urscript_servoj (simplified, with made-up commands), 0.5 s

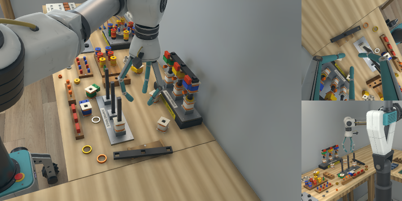R joints 52 56 -60 105 70 -92 -67, 548 -335 162, 0 1 -100, -34 94 1, 51, tips 0 -32 199, 27 16 200, -28 16 200. Torso joints 498. Base. Camera 285 -829 630, 39 65 -65, 89 -45 8
servoj([0.9078, 0.9744, -1.0482, 1.8293, 1.2158, -1.6039, -1.1655])
rq_move(181)
set_thumb([0.000, -0.032, 0.199])
set_index([0.027, 0.016, 0.200])
set_middle([-0.028, 0.016, 0.200])
set_torso([0.498])
set_base([0.000, 0.000, 0.0000])

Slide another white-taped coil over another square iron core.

servoj([0.9443, 0.7577, -1.1326, 1.3665, 1.1330, -1.4544, -1.5907])
rq_move(178)
set_thumb([0.000, -0.033, 0.199])
set_index([0.028, 0.017, 0.200])
set_middle([-0.029, 0.016, 0.200])
